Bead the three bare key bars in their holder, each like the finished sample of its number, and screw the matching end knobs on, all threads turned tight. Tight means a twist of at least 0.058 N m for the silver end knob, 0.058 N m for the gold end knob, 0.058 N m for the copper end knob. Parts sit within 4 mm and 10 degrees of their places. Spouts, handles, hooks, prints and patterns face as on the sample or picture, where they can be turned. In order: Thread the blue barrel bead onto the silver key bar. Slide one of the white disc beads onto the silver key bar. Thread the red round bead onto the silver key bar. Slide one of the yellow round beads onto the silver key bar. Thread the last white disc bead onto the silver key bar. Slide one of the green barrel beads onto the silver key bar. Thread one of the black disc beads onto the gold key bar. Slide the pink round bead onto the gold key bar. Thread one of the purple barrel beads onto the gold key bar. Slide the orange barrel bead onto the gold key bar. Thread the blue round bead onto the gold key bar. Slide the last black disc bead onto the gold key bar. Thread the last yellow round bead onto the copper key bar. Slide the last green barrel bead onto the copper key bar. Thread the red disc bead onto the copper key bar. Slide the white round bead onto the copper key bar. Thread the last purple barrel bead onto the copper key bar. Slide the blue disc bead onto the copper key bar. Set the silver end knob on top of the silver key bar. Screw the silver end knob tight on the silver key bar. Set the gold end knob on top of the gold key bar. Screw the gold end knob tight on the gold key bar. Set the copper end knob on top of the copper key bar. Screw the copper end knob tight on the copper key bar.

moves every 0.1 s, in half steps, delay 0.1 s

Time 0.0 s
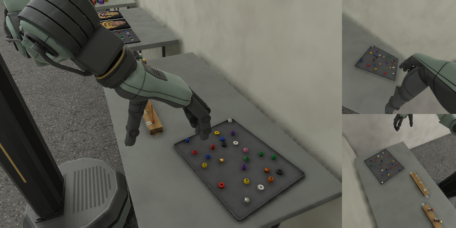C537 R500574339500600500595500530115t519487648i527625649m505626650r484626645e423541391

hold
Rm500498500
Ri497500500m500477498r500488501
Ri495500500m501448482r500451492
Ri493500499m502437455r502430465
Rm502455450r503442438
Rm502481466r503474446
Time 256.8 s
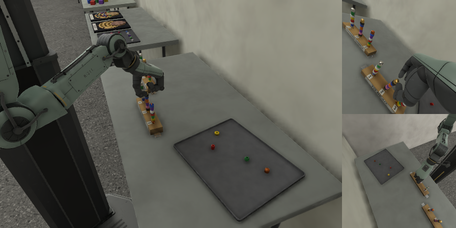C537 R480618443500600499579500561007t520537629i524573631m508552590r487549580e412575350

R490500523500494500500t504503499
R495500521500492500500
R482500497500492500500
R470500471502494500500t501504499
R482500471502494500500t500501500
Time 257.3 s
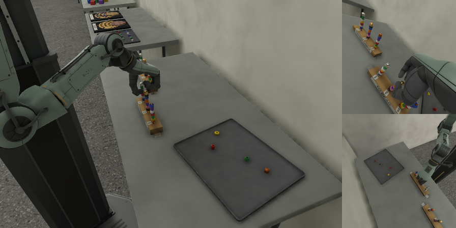C537 R476618445500600499575501566005t524539629i524574631m508552590r487549580e412575350

R504500484500494500500t499499500
R518502487498494500500
R523500481500494500500t499499500i499498499
R519500470500494500500i499498499
R510502473500494500500
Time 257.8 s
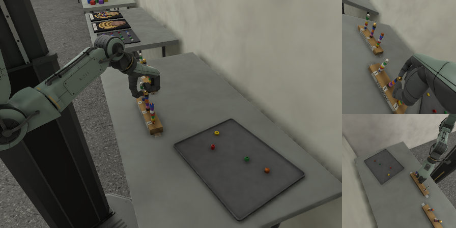C537 R477618441500600500570500571007t523539628i523577632m508552590r487549580e409574347

R516502504500494500500i500496498
R525502534500494500500i500496498
R515500533498492500500i500498499
R496500514498492500500i500500501
R484500510500494500500i500501501
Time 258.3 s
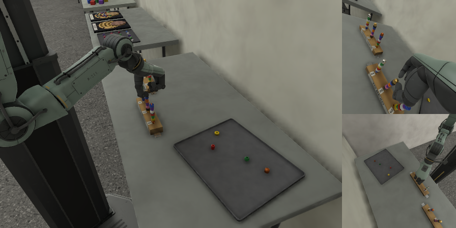C537 R481618443500600499566501575007t521536629i524573630m508552590r487549580e411575352

R480500513502494500500t503503499
R485500520502494500500t503504499
R491500519500494500500
R485500494500494500500t501504499
R477500464500492500500
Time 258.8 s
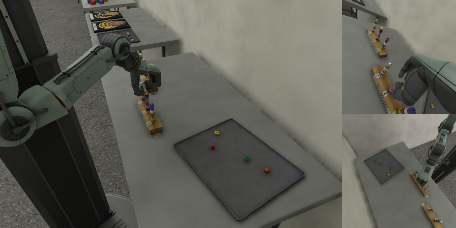C537 R477618446500600500560500580005t523538629i524574631m508552590r487549580e411575352

R489500468500492500500
R506498487500494500500t499499501
R520500491500494500500
R526502486500494500500
R526500478500494500500i499497499
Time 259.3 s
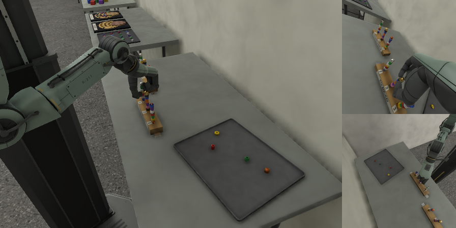C537 R476618442500600500554500584006t523539629i524577632m508552590r487549580e408574349

R516500476500496500500i500495498
R509500495500498500500
R508500515
R507500517i500497498
Ri500499499
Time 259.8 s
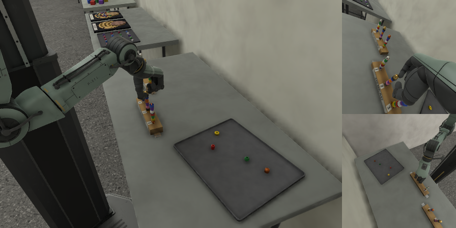C537 R480618440500600500552500585004t522539629i524573630m508552590r487549580e408575352

R502500500t500500499i500501500
Ri500502501
R500500502500498500500
R506500515500496500500
R511500524500494500500
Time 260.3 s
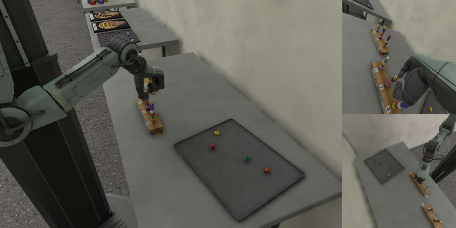C537 R480619441500600500551500586005t522539628i524574630m508552590r487549580e409575352

R500500516500494500500
R487500506500494500500
R479502505500494500500
R476502511500494500500t503502500
R481500517500492500500
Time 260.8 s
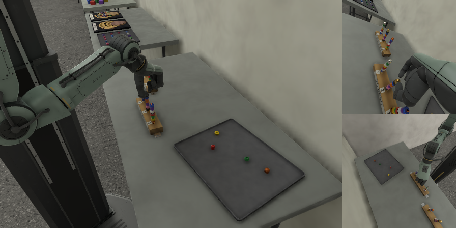C537 R479618444500600500546500589007t520537629i524574630m508552590r487549580e411575354

R487500516500492500500t503503499
R486502488500494500500t502504499
R484502461500494500500t501504499
R495500467500494500500t500501500
R510498489500494500500t499499500
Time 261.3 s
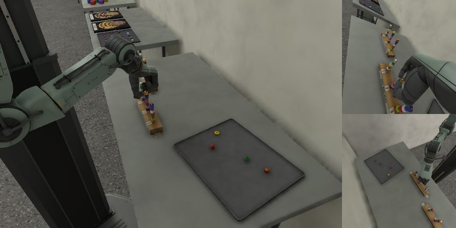C537 R474619441500600500540500592004t524540629i524575630m508552590r487549580e408575351

R523500497500494500500
R529500492500494500500i499499500
R531500482500494498500
R529500480500494500500i499498500
R519502509500494502500i500495499
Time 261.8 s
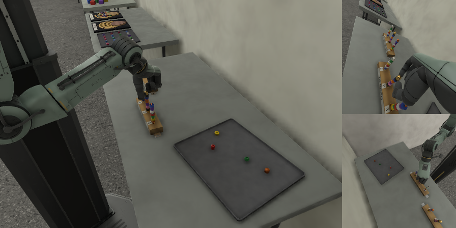C537 R479618440501600500533500594007t523539629i523578632m508552590r487549580e409575354

R512502540498494500500i500495498
R499500536498494500500i500498499
R486500510500494500500i500500499
R480500501502492500500i500501500
R477500505502492500500t503504499
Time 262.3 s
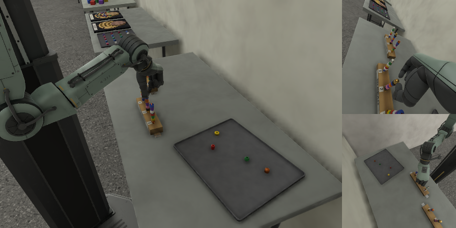C537 R480619444500600500527500596008t520536629i524574630m508552590r487549580e413576357

R478500511500494500500
R482502511500494500500t503505499
R488502486500494500500
R492500460500494500500
R501498468500492500500t500500499
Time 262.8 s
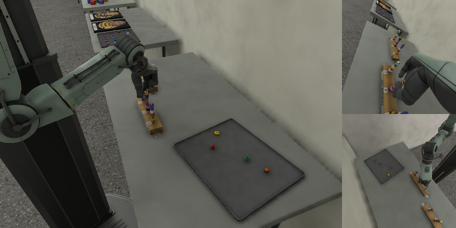C537 R475619443500600500521500598004t523540629i524574630m508552590r487549580e412575356

R513500492500492500500t499499500
R522502501498494500500
R529500498498494500500i499499500
R534498491500496500500t500499500
R536498489500496500500
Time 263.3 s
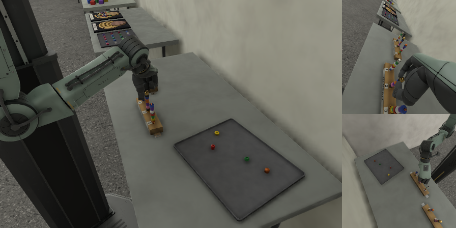C537 R476619441500600499513501599004t522539628i525574629m508552590r487549580e412576357

R538500514500496498500
R537500538500498498500i498499501
R526498528500498500500i498499502
R495502507502494502500i500499500
R476498500502494500500
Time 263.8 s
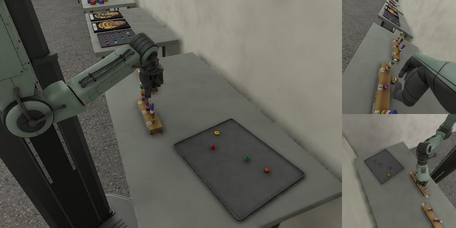C537 R481619445500600499508501600007t522537629i524574631m508552590r487549580e417576361

R470498499500494500500t500502500i500500499
R473500506500492500500t502503500
R482502511500494500500
R492502499t502504499
R499500482
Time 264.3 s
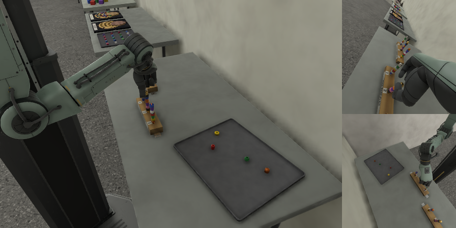C537 R475619446500600500502500600007t522537630i524574630m508552590r487549580e416576360

R510500485t501503499
R521500497t500500499
R518500501t499499500
hold
Rt499499500
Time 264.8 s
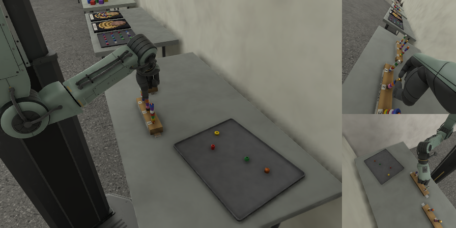C537 R478619443500600500502500600005t523539628i524574630m508552590r487549580e416576361

Rt500499500
R498500500500498500500
R500504502500490500500
R502508502500482500500
R500506500500486500500
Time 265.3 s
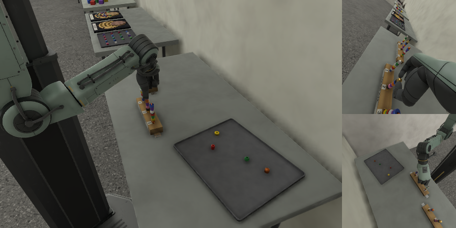C537 R478619444500600500497500600006t522538628i524574630m508552590r487549580e417576361

hold
hold
Rt500502500i500498500
Rt500505500i501495500
hold
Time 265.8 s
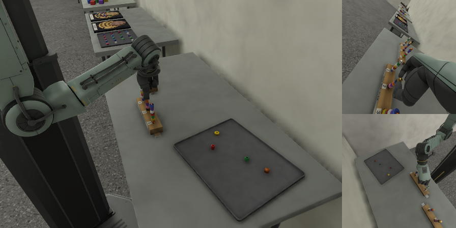C537 R478620443500600500492500600004t522539628i524573631m508552590r487549580e418576362

Rt500499500i501495500
Rt500503498i500497498m500500499
Rt501510494i502491494m500500497r500500497
Rt502518491i503485490m500499496r500500496
Rt502519491i503483490m500500496
R500500500500502500500t502519490i503482489m500500496r500500497
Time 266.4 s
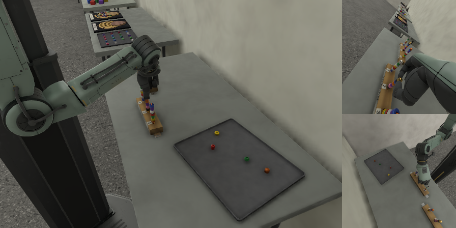C537 R478620443500600500493500600002t523540628i525571631m508552588r487549578e418576362

R500506500500516500500t502519490m500500496r500500497
R500512500500532500500m500500496r500500497
R500512500500544500500m500500496r500501497
R500510498498552500500t504519490i502483490m500500496r500501497
R500508498498556500500
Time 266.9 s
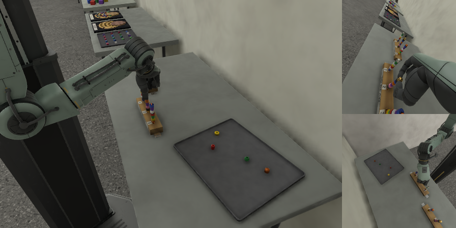C537 R478620443500600500514500599001t521540628i526570630m508552581r487549572e414576358

R500508498500556500500m500501497r500501497
R500508498500554498500
R498508498500552498500
R500508498500550500500m500501499r500501499
R501508496500552500500
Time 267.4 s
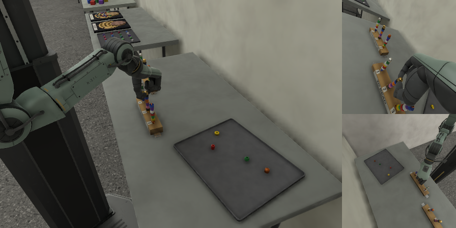C537 R478620443500600500560500580002t520540628i524570630m508553576r487550568e409575350

R499508496498552500500
R498508498498552500500
R498508498498552500500
R498508498498556500500
R498508498498562500500
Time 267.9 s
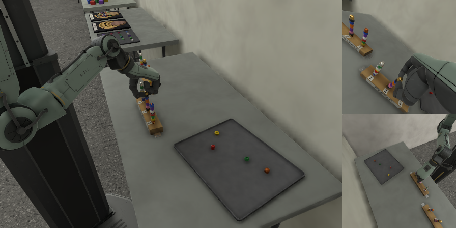C537 R478620442500600500591500542003t522540629i524570630m508554576r487551568e414575349

R498508498498566500500
R498508498498572500500
R496508497498580500500
R496506497498576500500
R498502498498558502500
